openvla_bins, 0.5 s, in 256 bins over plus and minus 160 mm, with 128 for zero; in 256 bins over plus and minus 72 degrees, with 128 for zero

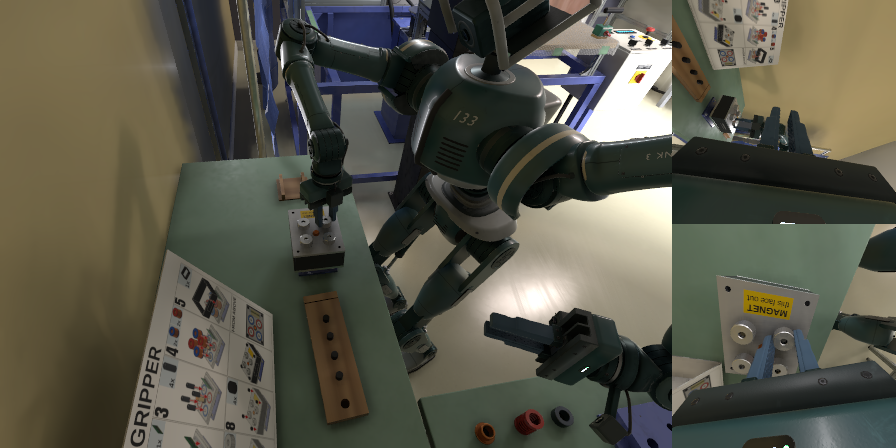R -25 -14 832, -4 68 73, 83 -38 40, 28. L 219 139 467, -95 -25 18, 5 -69 -72, 13. Base. Camera 728, 4 -68 -73

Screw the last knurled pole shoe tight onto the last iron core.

128 128 128 130 87 83 99 128 128 128 128 128 128 30 128 128 128
